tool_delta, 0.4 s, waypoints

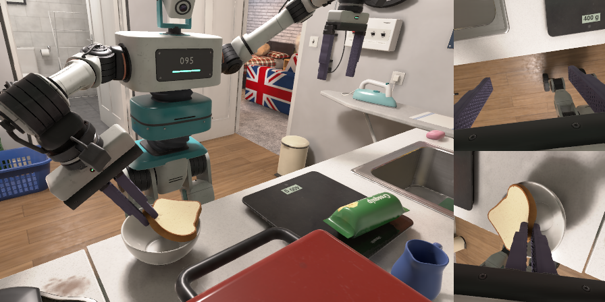R -127 333 441, 41 85 31, -69 52 -51, 7. L 331 133 885, 0 100 0, -80 0 -60, 128. Camera 438, 2 41 91, 100 -6 0

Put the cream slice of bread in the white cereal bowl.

R500531530480501500501 L500500500
